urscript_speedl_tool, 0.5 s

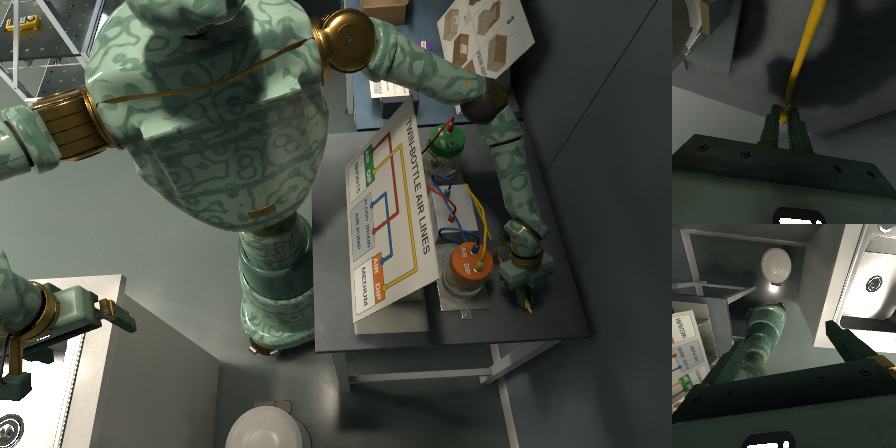R -390 638 154, 0 100 0, -93 0 -36, 110. L 405 1062 341, 17 87 -47, 94 0 34, 13. Base. Camera 1959, -4 89 46, 100 5 0

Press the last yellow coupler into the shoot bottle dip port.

speedl(in_tool([0.000, 0.000, 0.000, 0.00, 0.00, 0.00]), a=5) # right
rq_move(0) # right
speedl(in_tool([-0.043, 0.005, -0.188, -0.06, 0.49, -0.32]), a=5) # left
rq_move(254) # left
set_base([0.000, 0.000, 0.000])
